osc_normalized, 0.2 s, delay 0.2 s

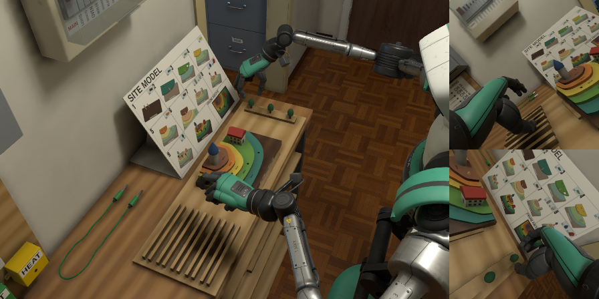R 644 -297 89, 0 -1 -100, 86 51 0, 37, tips 15 21 125, 24 73 126, 7 72 126, -10 40 66, -21 39 60. L 537 175 129, 58 -8 -81, -80 13 -59, 66, tips 15 -7 124, 24 -87 126, 6 -87 125, -10 -41 66, -22 -39 60. Base. Camera 190 780 973, 33 -63 -70, -90 -43 -4

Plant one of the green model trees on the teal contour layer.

[0.005, -0.005, -0.048, 0.000, 0.000, 0.000, 0.23, 0.000, 0.000, 0.000, 0.000, 0.000, 0.000, 0.000, 0.000, 0.000, 0.000, 0.000, 0.000, 0.000, 0.000, 0.000, 0.000, 0.000, 0.000, 0.000, 0.000, 0.000, -0.36, 0.000, 0.000, 0.000, 0.000, 0.000, 0.000, 0.000, 0.000, 0.000, 0.000, 0.000, 0.000, 0.000, 0.000, 0.000, 0.000, 0.000, 0.000]
